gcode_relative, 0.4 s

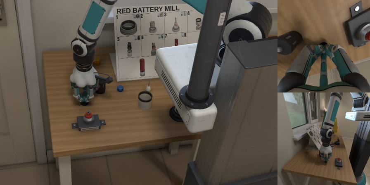R 413 375 32, 0 0 -100, -2 100 0, 8, tips 0 -12 147, 12 -4 147, 7 10 147, -7 10 148, -11 -4 147. Base. Camera -730 631 1149, 68 -28 -68, -32 -95 8

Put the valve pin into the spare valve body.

G91 G1 X-0.2 Y0.6 Z3.4 A0.0 B0.0 C0.0 S0.0
M100 (thumb) 0.0 1.0 -0.8
M100 (index) -0.8 0.9 -0.9
M100 (middle) 0.1 -0.9 -0.7
M100 (ring) 0.1 -0.9 -0.8
M100 (little) 1.6 0.1 -1.2
